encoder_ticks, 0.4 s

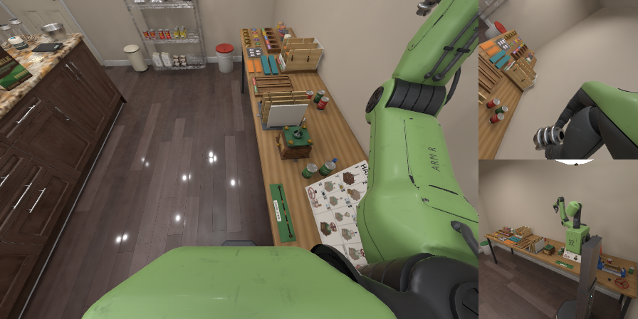R joints 82 26 86 -114 -26, 596 -419 710, 18 -43 -88, 97 -7 23, 15, tips 15 26 124, 15 66 125, 6 45 62, -10 43 56. Torso joints 921. Base. Head 0 58. Camera 118 -1 802, 53 0 -85, 0 -100 0
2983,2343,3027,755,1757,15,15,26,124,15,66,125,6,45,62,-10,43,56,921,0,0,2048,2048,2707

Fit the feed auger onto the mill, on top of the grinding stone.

2984,2347,3035,747,1756,0,16,37,121,16,56,123,6,45,62,-10,43,55,921,101,-1,2032,2048,2707
